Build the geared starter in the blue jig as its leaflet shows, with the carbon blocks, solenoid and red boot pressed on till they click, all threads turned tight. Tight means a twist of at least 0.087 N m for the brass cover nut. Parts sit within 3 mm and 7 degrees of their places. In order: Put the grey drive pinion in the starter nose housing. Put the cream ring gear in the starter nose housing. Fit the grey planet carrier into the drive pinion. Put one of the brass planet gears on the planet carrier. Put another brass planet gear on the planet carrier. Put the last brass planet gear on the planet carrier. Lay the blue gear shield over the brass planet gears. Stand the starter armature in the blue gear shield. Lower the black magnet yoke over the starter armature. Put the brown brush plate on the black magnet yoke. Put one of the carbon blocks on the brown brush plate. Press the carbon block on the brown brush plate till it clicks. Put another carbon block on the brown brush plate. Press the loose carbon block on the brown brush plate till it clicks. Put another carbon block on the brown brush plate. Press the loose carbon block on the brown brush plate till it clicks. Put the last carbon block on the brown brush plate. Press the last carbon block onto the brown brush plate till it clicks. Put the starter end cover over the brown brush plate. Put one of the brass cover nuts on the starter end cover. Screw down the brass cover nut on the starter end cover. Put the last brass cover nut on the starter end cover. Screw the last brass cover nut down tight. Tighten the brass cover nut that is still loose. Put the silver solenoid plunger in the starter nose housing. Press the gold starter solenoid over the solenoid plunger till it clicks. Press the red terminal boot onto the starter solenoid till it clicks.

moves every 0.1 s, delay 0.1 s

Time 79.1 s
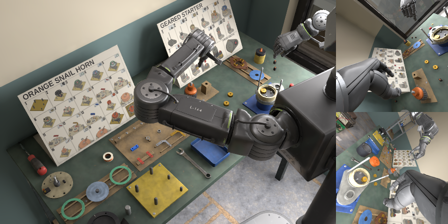C548 R611733538481595526407491465013t513521605i513557606m506536562r492534555l482533550e705683505 L534720514483597518452508413020t512484604i513438605m506464562r492466555l482467550e489679422

R518491523493522499500 L540500521504523506500e516499533
R517490522493522499500 L540499521504522506500e518496533
R517490523494522500500 L540499521504522507500
R517490523494523500500 L539499520505522507500
R518490523494523499500 L539499520505523507500
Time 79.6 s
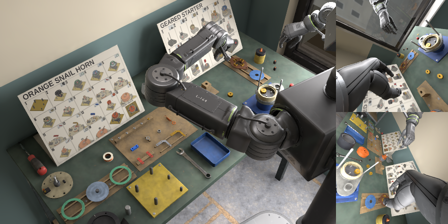C548 R619729549490597520401489502013t513521605i513557606m506536563r492534555l482533550e708682501 L553720526481593530423505437021t512484604i513438605m506464562r492466555l482467550e498678439

R517490522493523499500 L539505520504523506500
R517490522494522499500 L538515520504522506500
R517490522494522500500 L531531516503518505500
R517490523494522500500 L520547510503512503500e517526519
R517490523494522499500 L510560504e511531511
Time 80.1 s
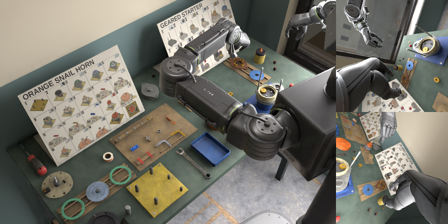C548 R627726559496599512407492535013t513521605i513557606m506536563r492534555l482533550e709682501 L567729534484590540407500462021t512484604i513438605m506464562r492466555l482467550e507684451

R517489523494523499500 L503566500e507534505
R517489522494523499500 L500569498e507537503
R517490522494522499500 L499569497e509538503
R516491520494520499500 L499569498
R513492516495516499500 L500568498
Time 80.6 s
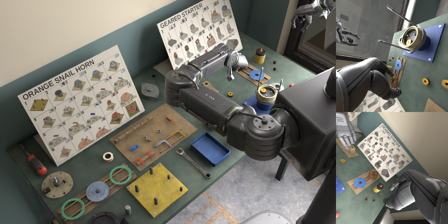C548 R634722568499600504421497561013t513521605i513557606m506536563r492534555l482533550e708680502 L568755535485590541407500464021t512484604i513438605m506464562r492466555l482467550e510696452

R509494511497511500500 L500561498
R504497505499506500500 L500550497
L500534497
L499518497
R500499498
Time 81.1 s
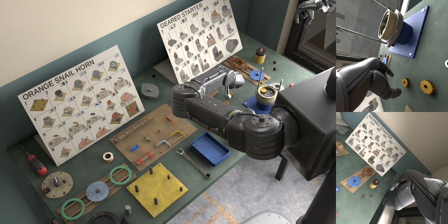C548 R637721572500600500430500571013t513521605i513557606m506536563r492534555l482533550e706679503 L568778535485590541407501464021t512484604i513438605m506464562r492466555l482467550e515711452

hold
L500499499
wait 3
R499499498 L499499498
hold
hold
R499499498 L499498498
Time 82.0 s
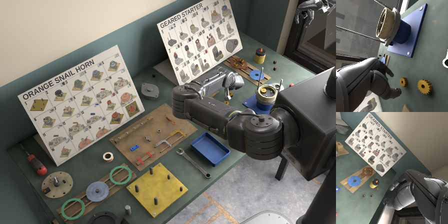C548 R637721572500600500430500571013t513521605i513557606m506536563r492534555l482533550e706679503 L568779535484590541407501464021t512484604i513438605m506464562r492466555l482467550e515711452

hold
hold
hold
L500508498
L500516498500501501500
L500519498
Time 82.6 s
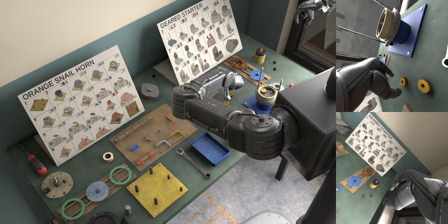C548 R637721572500600500430500571013t513521605i513557606m506536563r492534555l482533550e706679503 L568780535484590541407500464021t512484604i513438605m506464562r492466555l482467550e516713452

L500516498e507506502
hold
L499504498
hold
Lt500497500i500503500
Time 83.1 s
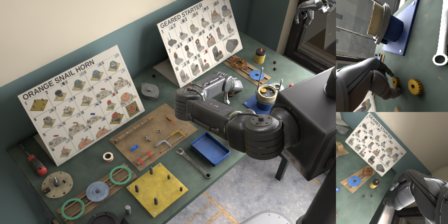C548 R637721572500600500430500571013t513521605i513557606m506536563r492534555l482533550e706679503 L568785535484590541407500464021t512484604i513438605m506464562r492466555l482467550e517714452

Lt500495500i500505500
Li500505500
Lt500496500i500505500
Lt500496500i500505500
Lt500496500i500505500
